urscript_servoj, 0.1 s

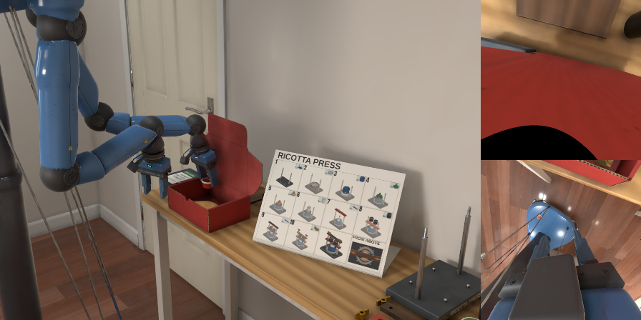R joints -28 -15 119 7 -97 -13, 320 -56 159, 4 16 -99, 68 -73 -9, 50. L joints -16 15 74 -7 -77 34, 560 110 95, 23 7 -97, 29 -96 0, 56. Torso joints 833. Base. Camera -60 -1593 841, 38 86 -35, 92 -40 -1
servoj([-0.4897, -0.2562, 2.0740, 0.1262, -1.7017, -0.2329]) # right
rq_move(120) # right
servoj([-0.2752, 0.2620, 1.2846, -0.1307, -1.3456, 0.5869]) # left
rq_move(104) # left
set_torso([0.833])
set_base([0.000, 0.000, 0.0000])

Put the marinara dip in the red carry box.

servoj([-0.2705, 0.2822, 1.1571, -0.1335, -1.2353, 0.5973]) # left
rq_move(117) # left
set_base([0.000, 0.000, 0.0004])
